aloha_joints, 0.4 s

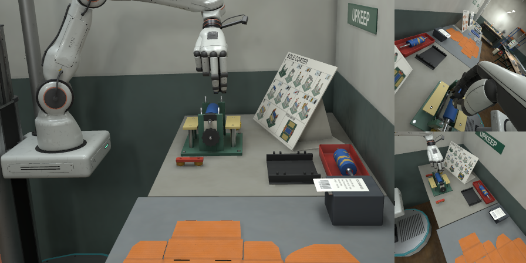R joints -21 19 85 -70 110 80, 606 68 207, 1 0 -100, 0 -100 0, 17, tips 22 47 177, 34 84 178, 9 85 178, -14 60 80, -31 59 72. Torso joints 441. Base. Camera 670 -1569 532, -9 96 -28, 100 8 -5
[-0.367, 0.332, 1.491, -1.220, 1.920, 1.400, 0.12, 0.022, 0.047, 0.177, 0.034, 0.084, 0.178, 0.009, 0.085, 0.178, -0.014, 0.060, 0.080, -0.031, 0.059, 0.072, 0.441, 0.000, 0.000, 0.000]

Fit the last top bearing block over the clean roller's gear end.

[-0.497, 0.376, 1.503, -1.194, 1.965, 1.519, 0.01, 0.022, 0.058, 0.173, 0.033, 0.078, 0.177, 0.008, 0.079, 0.176, -0.014, 0.060, 0.079, -0.030, 0.059, 0.072, 0.441, 0.000, 0.000, 0.000]
